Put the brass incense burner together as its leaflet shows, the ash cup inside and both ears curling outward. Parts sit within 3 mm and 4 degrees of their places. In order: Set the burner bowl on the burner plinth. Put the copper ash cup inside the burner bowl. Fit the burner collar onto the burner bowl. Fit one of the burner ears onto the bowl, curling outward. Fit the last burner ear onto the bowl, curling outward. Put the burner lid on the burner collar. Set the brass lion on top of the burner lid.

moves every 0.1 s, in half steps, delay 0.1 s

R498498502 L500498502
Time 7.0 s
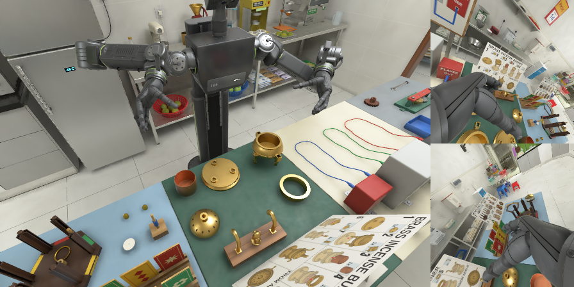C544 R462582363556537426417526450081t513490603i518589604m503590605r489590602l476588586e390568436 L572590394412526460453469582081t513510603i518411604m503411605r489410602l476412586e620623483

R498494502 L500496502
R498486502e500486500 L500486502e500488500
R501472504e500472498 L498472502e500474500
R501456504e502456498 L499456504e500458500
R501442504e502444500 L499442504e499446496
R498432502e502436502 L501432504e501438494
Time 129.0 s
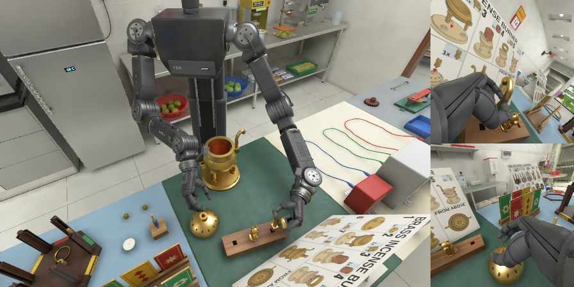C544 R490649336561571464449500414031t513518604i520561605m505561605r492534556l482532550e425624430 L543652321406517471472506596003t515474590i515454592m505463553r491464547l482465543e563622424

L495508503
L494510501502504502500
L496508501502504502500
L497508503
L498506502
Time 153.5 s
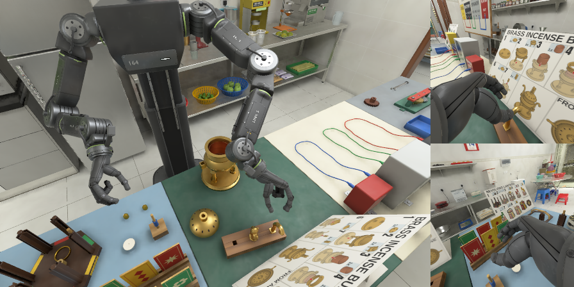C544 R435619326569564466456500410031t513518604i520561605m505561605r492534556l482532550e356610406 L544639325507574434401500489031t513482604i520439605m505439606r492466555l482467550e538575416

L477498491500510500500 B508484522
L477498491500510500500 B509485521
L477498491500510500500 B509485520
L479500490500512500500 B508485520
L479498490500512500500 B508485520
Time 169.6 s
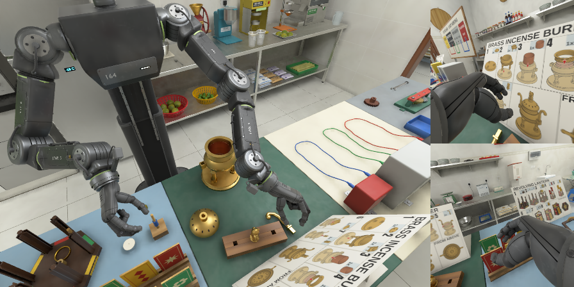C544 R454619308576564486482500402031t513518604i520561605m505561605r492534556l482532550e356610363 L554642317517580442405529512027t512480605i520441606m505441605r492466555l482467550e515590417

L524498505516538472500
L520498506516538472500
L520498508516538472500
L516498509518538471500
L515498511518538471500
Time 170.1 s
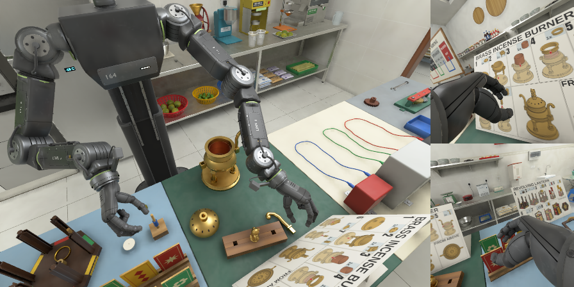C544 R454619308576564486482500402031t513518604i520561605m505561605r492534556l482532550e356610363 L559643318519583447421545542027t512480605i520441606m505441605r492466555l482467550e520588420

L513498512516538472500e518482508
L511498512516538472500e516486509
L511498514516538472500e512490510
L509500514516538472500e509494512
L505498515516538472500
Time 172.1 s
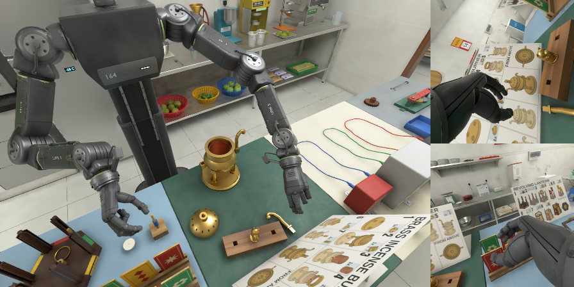C544 R454619308576564486482500402031t513518604i520561605m505561605r492534556l482532550e356610363 L560643330538582458535529589027t512480605i520441606m505441605r492466555l482467550e531582433

L473498524519536473500e511486512
L473500526517536474500e511486512
L473498524515534474500e510486510
L478498521513532477500e508486507
L483498516512524481500e505490503
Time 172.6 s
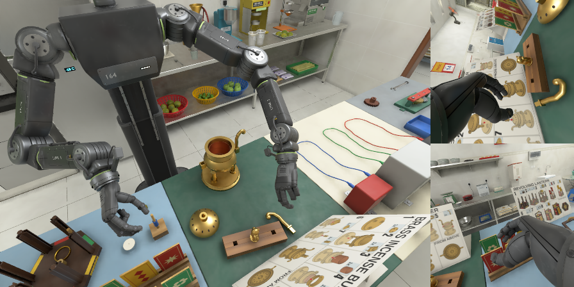C544 R454619308576564486482500402031t513518604i520561605m505561605r492534556l482532550e356610363 L556643334542580457558512581027t512480605i520441606m505441605r492466555l482467550e533579435

L486498511510518488500e503494497
hold
L493498504503506497500
hold
hold
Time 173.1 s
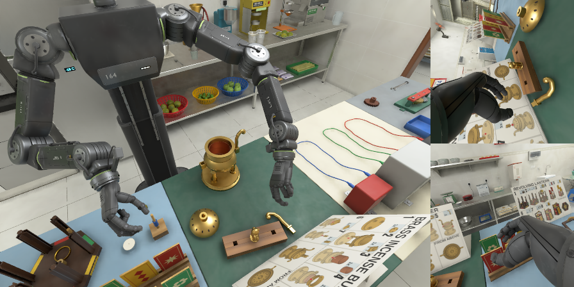C544 R454619308576564486482500402031t513518604i520561605m505561605r492534556l482532550e356610363 L554643336544579457568502573027t512480605i520441606m505441605r492466555l482467550e534577436

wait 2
R498494502 L498498502
R498486502e502486500 Le492500493
R498474500e502474500 Le486498491
R498464500e502462500 Le481494488
R498462500e502460500 Le481494486
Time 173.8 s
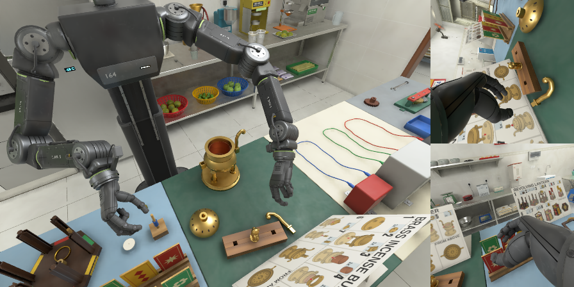C544 R454617308576564486482500402031t513518604i520561605m505561605r492534556l482532550e356607363 L554643336544579457568502573027t512480605i520441606m505441605r492466555l482467550e533576435

R498464502e502464500 Le481494488
R498474502e502474500
hold
hold
hold
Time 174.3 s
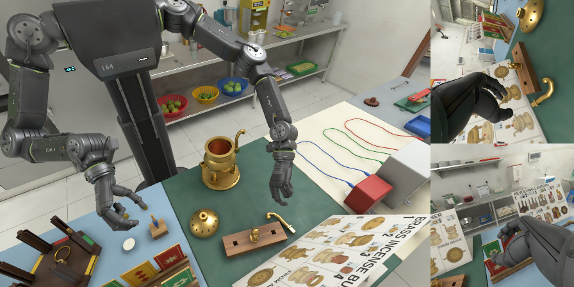C544 R454612308576564486482500402031t513518604i520561605m505561605r492534556l482532550e356602363 L553644336544579457568502573027t512480605i520441606m505441605r492466555l482467550e530575434

L498496500
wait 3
L498498502
L501498506 B499501498
L504498509500498498500 B498503494
L507496513500496498500 B497505491
L512496516500494500500 B497506488
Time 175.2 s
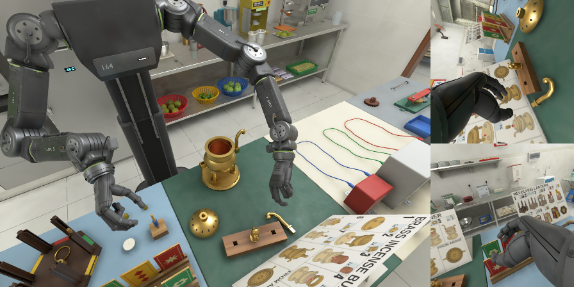C544 R453612308575564485481500402031t513518604i520561605m505561605r492534556l482532550e355602365 L553644336544579457569502573027t512480605i520441606m505441605r492466555l482467550e531575434

L514496519500492500500 B496508486
L517498521500492500500 B495509483
L520498524500490500500 B495510481
L523498530500490500500 B494511479
L525498531500488500500 B494512478
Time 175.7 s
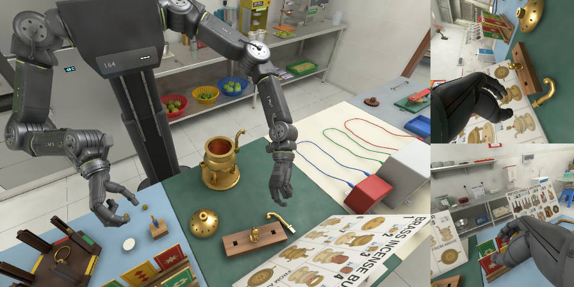C544 R448612310574564481475500403031t513518604i520561605m505561605r492534556l482532550e353602373 L553643336544579457569501572027t512480605i520441606m505441605r492466555l482467550e535574434

L526498533500488500500 B493513477
R498498502 L528498535500486500500 B493513476
L526498533500488500500 B493513476
L528498533500486500500 B493513476
L525498531500488500500 B493512476
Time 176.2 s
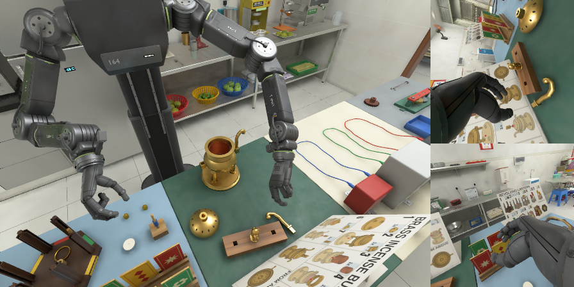C544 R440611314573564475467500405031t513518604i520561605m505561605r492534556l482532550e351602384 L553643336544579457569502573027t512480605i520441606m505441605r492466555l482467550e541571434

L527498531500488500500 B493512477
L523498530500488500500 B494511479
L523496528500490500500 B495511481
L520496524500490500500 B495509483
L517498521500492500500 B496508485
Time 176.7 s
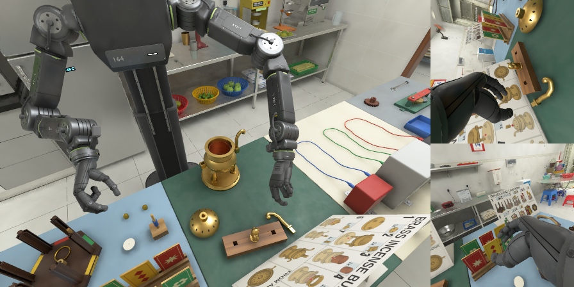C544 R433611318570564469460500408031t513518604i520561605m505561605r492534556l482532550e350602394 L554643336544578457569502573027t512480605i520441606m505441605r492466555l482467550e546567433

L513498520500492500500 B497506488
L507498515 B497505491
L505498511 B498503494
L502496508500498500500
hold
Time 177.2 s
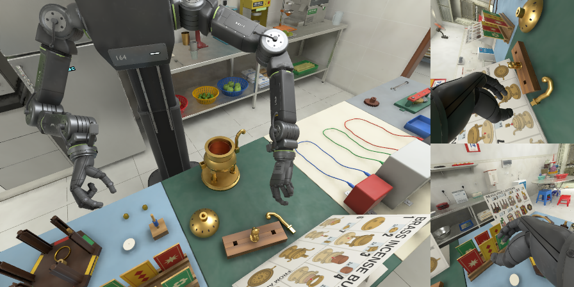C544 R430611320569564467457500410031t513518604i520561605m505561605r492534556l482532550e350602398 L554643337544579457568502573027t512480605i520441606m505441605r492466555l482467550e548565432

hold
hold
hold
hold
Lt500502501i500497501m500502499
Lt500510502i498488502m499512491
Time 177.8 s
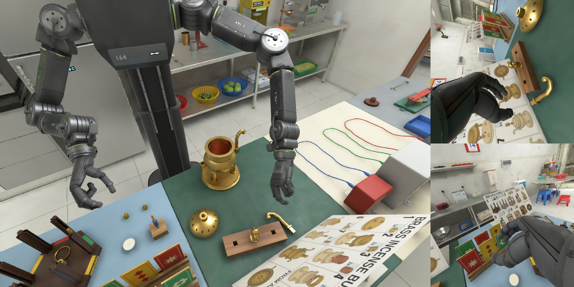C544 R430611319569564467457500410031t513518604i520561605m505561605r492534556l482532550e350602398 L554643337544579457568502573027t512480605i520441606m505441605r492466555l482467550e548565432

Lt500520501i496478501m499519478
Lt500525498i494475497m500519464
Lt501521497i495482496m501510469
Lm501501483
Lm501500493
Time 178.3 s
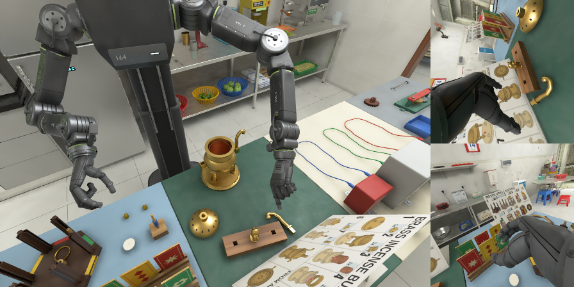C544 R430612319569564467457500410031t513518604i520561605m505561605r492534556l482532550e350602398 L554643337544579457568502573057t513508604i514414605m505463567r492466555l482467550e548565432

hold
Lm500501498
L496496501
L496494499498500500500
L494492493494500499500
L494488489490500500500
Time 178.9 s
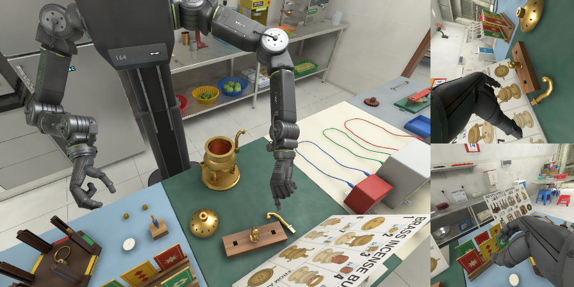C544 R430612319569564467457500410031t513518604i520561605m505561605r492534556l482532550e350602398 L554643337544578456568503573061t513511603i513411604m505464563r492466555l482467550e548565432

L492484483487500499500
L496478480485498497500
L497476478483496496500
L503474477483492496500e495516503
L508476480482488494500e493524504
